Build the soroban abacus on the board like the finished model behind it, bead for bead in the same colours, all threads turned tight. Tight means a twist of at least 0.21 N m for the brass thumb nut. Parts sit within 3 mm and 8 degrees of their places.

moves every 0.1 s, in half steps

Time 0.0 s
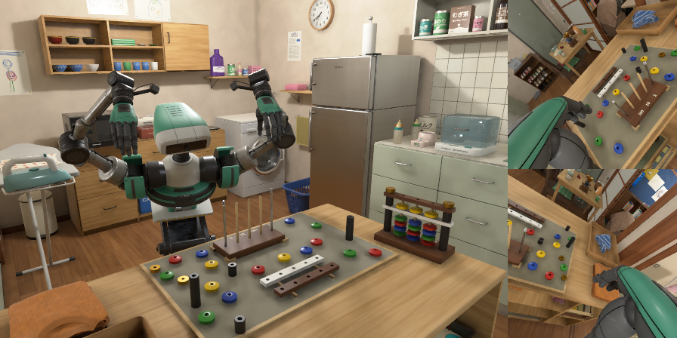C515 R407554520500600500532500405096t515488623i521606624m504606625r487607622l472604602e339563562 L510555562501600500468500595096t515512623i521394624m504394625r487393622l472396602e531568636

hold
R499492502 L499494502
R497480505498500499500e504490497 L499480506498500499500e502496486
R498464508e504476497 L498464508e500486480
R498448510e504460502 L498448510e500470482
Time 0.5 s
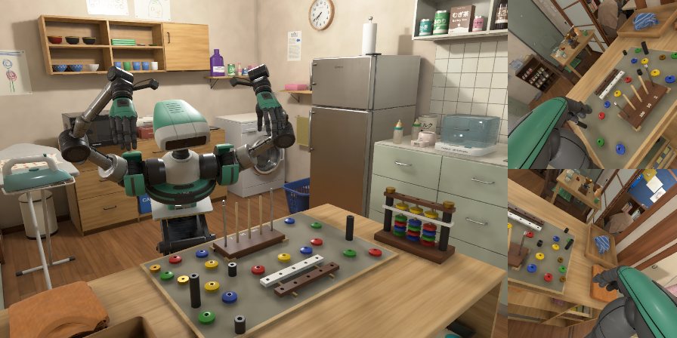C515 R407550520501600499532499405096t515488623i521606624m504606625r487607622l472604602e339561562 L510551563501600499468501595096t515512623i521394624m504394625r487393622l472396602e531567634

R497442507e506450507 L497442507e493460486
R498438504498500499500e506446510 L498438504e489454486
R500446500e506448510 L500446500500500500500e489456490
R501456498e502454510 L501456498e493460497
R501460498e500456509 L501460498e494462499
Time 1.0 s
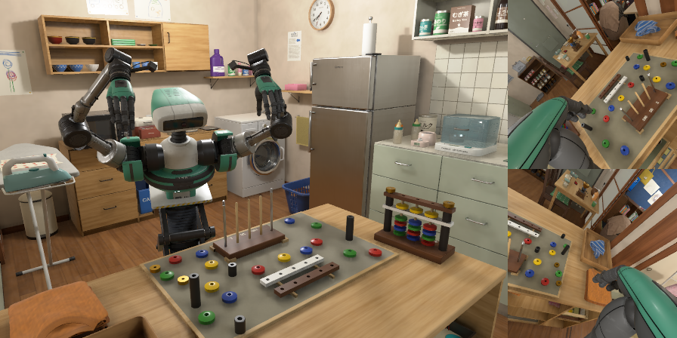C515 R406535521501600498532498405096t515488623i521606624m504606625r487607622l472604602e341548565 L509536564501600499469502595096t515512623i521394624m504394625r487393622l472396602e529556631

R500458500e501454512 L500458500e494460499
R500458500e501454512 L500458500e493460501
R500460500e502456510 L500460500e492462498
R501462498e503456508 L501460498e492462498
R501460498502500501500e502456510 L502460496e490462497
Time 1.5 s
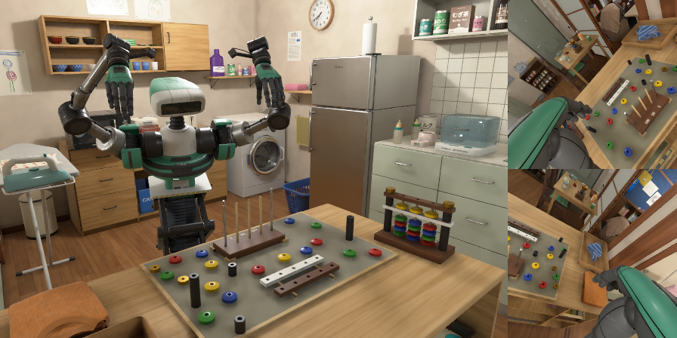C515 R406524521501600498532498405096t515488623i521606624m504606625r487607622l472604602e341537567 L509525564501600499469502595096t515512623i521394624m504394625r487393622l472396602e527546631

R499460497e502456510 L502462496e492462498
R501460498e502456510 L499460497e491460500
R502464496e503458508 L502462496e491460500
R503472495e499464506 L502472496502500501500e495466502
R501484494e499476502 L503486495e498476504
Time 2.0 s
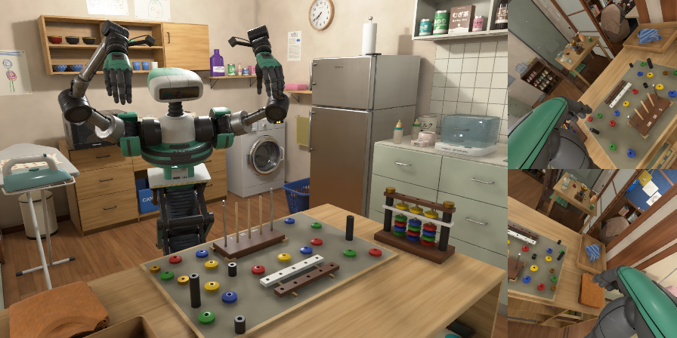C515 R407516520500600499532499405096t515488623i521606624m504606625r487607622l472604602e342526569 L510517563501600500469501595096t515512623i521394624m504394625r487393622l472396602e525537631

R502496496502500501500 L500496496
hold
R501500498
L500496500
hold
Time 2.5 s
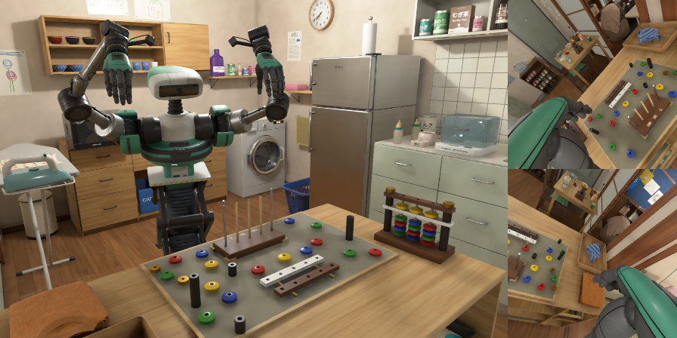C515 R407516519500600500532500405096t515488623i521606624m504606625r487607622l472604602e342525569 L510517562501600500469500595096t515512623i521394624m504394625r487393622l472396602e525536632

hold
B502500501
B506500504
B511499507
B516499511
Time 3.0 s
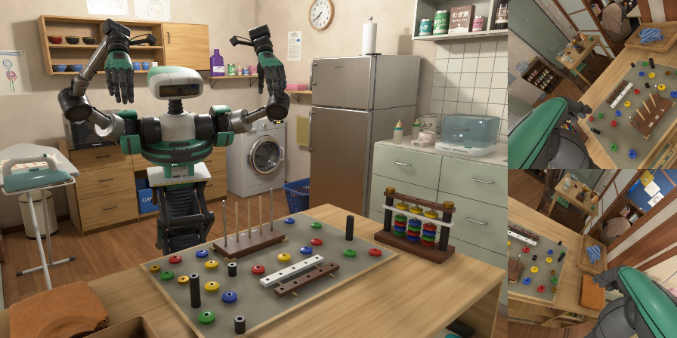C515 R409516517500600500533500406096t515488623i521606624m504606625r487607622l472604602e343525567 L512517561501600499467501595096t515512623i521394624m504394625r487393622l472396602e526536631

B521498514
B526498517
B530498519
B534498522
B537498524
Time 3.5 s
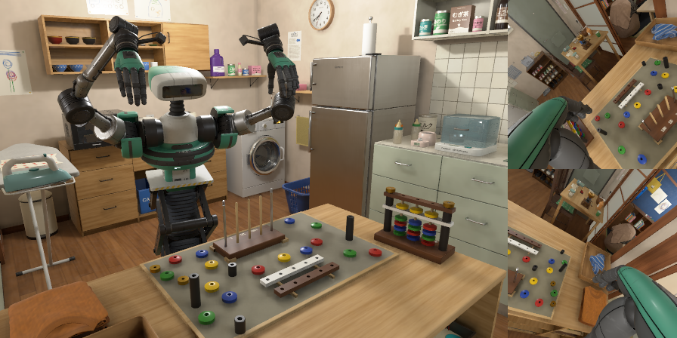C515 R422516504500600500540500408096t515488623i521606624m504606625r487607622l472604602e353525550 L522517554501600499461501592096t515512623i521394624m504394625r487393622l472396602e531536625

B539498526
B541498527
B542498528
B543498528
B542498528
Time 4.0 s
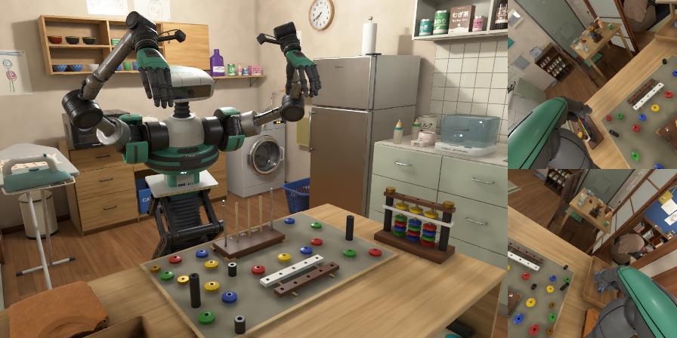C515 R444516486500600500548500412096t515488623i521606624m504606625r487607622l472604602e369525526 L538517545501600500453501588096t515512623i521394624m504394625r487393622l472396602e540536617

B541498527
B540498526
B538498525
B535498523
B531498521
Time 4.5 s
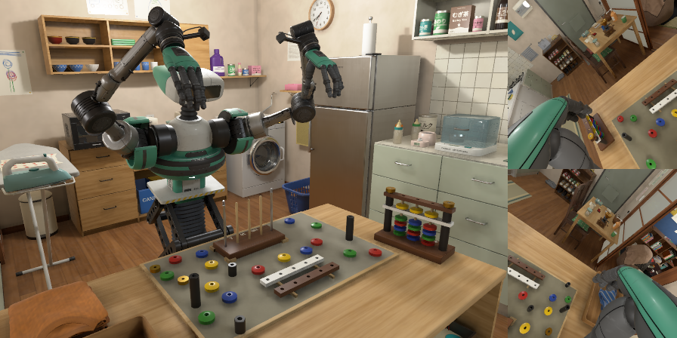C515 R463516472500600500555500416096t515488623i521606624m504606625r487607622l472604602e387525504 L552517539501600500446501584096t515512623i521394624m504394625r487393622l472396602e549536611

B527498518
B523498515
B519499512
B514499509
B508499506
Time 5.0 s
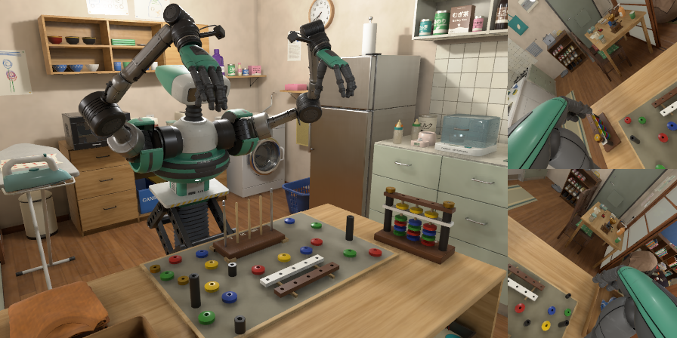C515 R475516465500600500559500419096t515488623i521606624m504606625r487607622l472604602e398525493 L561517536501600500442501581096t515512623i521394624m504394625r487393622l472396602e554536607

hold
hold
hold
hold
hold
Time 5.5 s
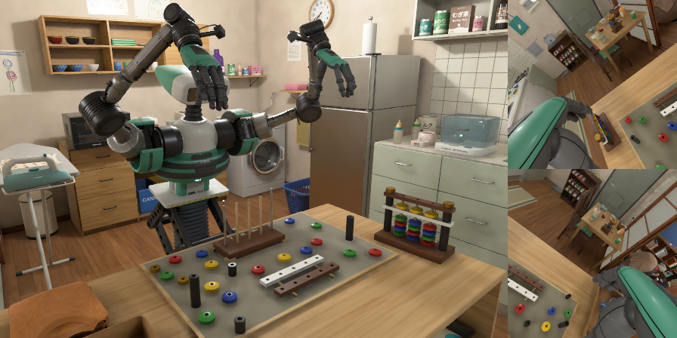C515 R476516465500600500559500420096t515488623i521606624m504606625r487607622l472604602e399525492 L561517536501600500441501581096t515512623i521394624m504394625r487393622l472396602e554536607

hold
E496512
E486536
E476562
E471575
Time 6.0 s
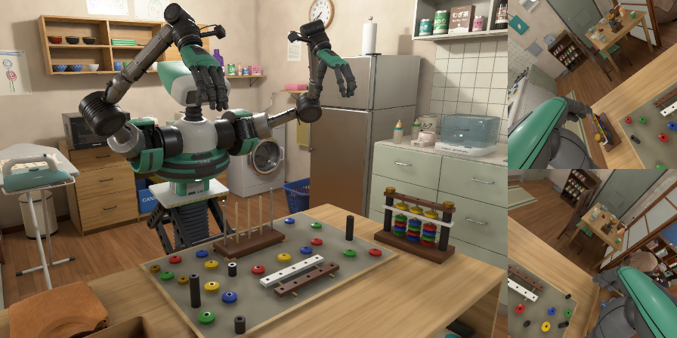C515 R476516465500600500559500420096t515488623i521606624m504606625r487607622l472604602e399525492 L561517536501600500441501581096t515512623i521394624m504394625r487393622l472396602e554536607

E476565
hold
hold
hold
hold
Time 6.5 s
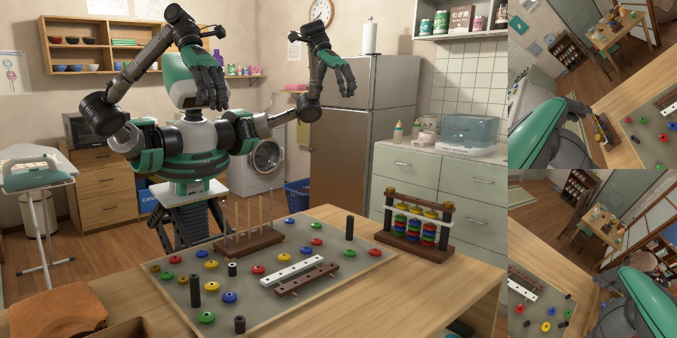C515 R476516464500600500559500420096t515488623i521606624m504606625r487607622l472604602e399525492 L561517536501600500441501581096t515512623i521394624m504394625r487393622l472396602e554536607

hold
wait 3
Li501500500r500508501l500501501
Li502500500m501500500r500538496l502520507
Lm502500500r502563471l505552499
Li502500500r502555450l507563472
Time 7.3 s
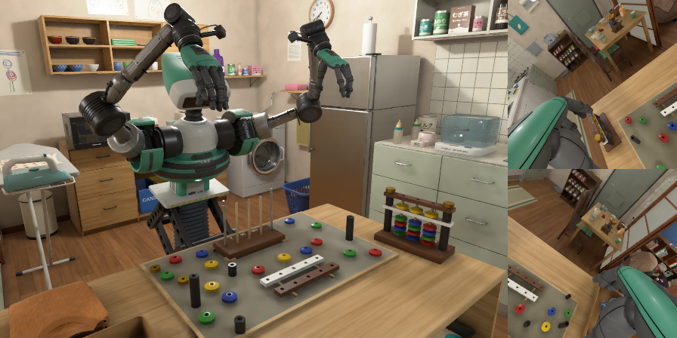C515 R476516464500600500559500420096t515488623i521606624m504606625r487607622l472604602e399525492 L561517536501600500441501581096t515512623i523394624m505394625r488445608l475432608e554536607

Lr502529450l505543453
Lr501506474l502516460
Ll500501483
Lr501500498l501500497
L500500500l501500498
L504510501500504497500
